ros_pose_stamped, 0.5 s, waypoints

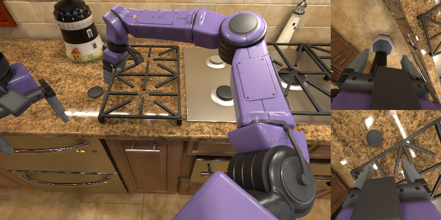R 639 -294 104, 26 13 -96, 42 -91 -1, 86. L 424 -7 248, 0 0 -100, 0 -100 0, 94. Camera 106 -53 542, 47 -44 -76, -69 -73 0
right_pose: {position: {x: 0.6389, y: -0.2937, z: 0.1037}, orientation: {x: -0.967, y: -0.209, z: -0.143, w: 0.039}}
right_gripper: {position: 0.0860}
left_pose: {position: {x: 0.4238, y: -0.0071, z: 0.2482}, orientation: {x: -1.000, y: 0.000, z: 0.000, w: 0.000}}
left_gripper: {position: 0.0940}

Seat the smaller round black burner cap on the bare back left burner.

right_pose: {position: {x: 0.7175, y: -0.2183, z: 0.0535}, orientation: {x: -0.949, y: -0.252, z: -0.183, w: 0.051}}
left_pose: {position: {x: 0.4240, y: -0.0071, z: 0.2481}, orientation: {x: -1.000, y: 0.000, z: 0.000, w: 0.000}}
